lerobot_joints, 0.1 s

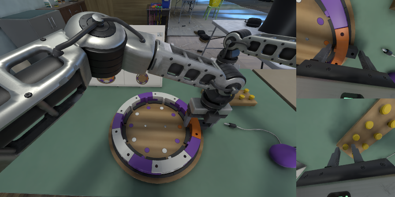R joints 92 44 -99 73 -86 84 63, 539 -292 64, 0 0 -100, -56 -83 0, 35. L joints 99 -22 -110 70 -73 71 88, 346 -182 39, 0 0 -100, 0 -100 0, 83. Torso joints 344. Base. Head 2 47. Camera 120 2 417, 68 2 -73, 3 -100 0
{"right_j1.pos": 92.4, "right_j2.pos": 43.5, "right_j3.pos": -99.1, "right_j4.pos": 72.7, "right_j5.pos": -86.2, "right_j6.pos": 83.5, "right_j7.pos": 62.6, "right_grip.pos": 32, "left_j1.pos": 99.2, "left_j2.pos": -22.2, "left_j3.pos": -109.9, "left_j4.pos": 70.1, "left_j5.pos": -73.4, "left_j6.pos": 71.2, "left_j7.pos": 87.8, "left_grip.pos": 75, "t1.pos": 344.4, "forward.pos": 0.0, "left.pos": 0.0, "turn_left.pos": 0.0, "pan.pos": 1.7, "tilt.pos": 47.1}

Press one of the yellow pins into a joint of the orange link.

{"right_j1.pos": 91.1, "right_j2.pos": 43.5, "right_j3.pos": -99.4, "right_j4.pos": 73.3, "right_j5.pos": -86.8, "right_j6.pos": 82.1, "right_j7.pos": 63.1, "right_grip.pos": 32, "left_j1.pos": 102.8, "left_j2.pos": -19.3, "left_j3.pos": -107.4, "left_j4.pos": 73.8, "left_j5.pos": -71.9, "left_j6.pos": 73.0, "left_j7.pos": 89.3, "left_grip.pos": 75, "t1.pos": 344.5, "forward.pos": 0.0, "left.pos": 0.0, "turn_left.pos": 0.0, "pan.pos": 1.6, "tilt.pos": 47.1}
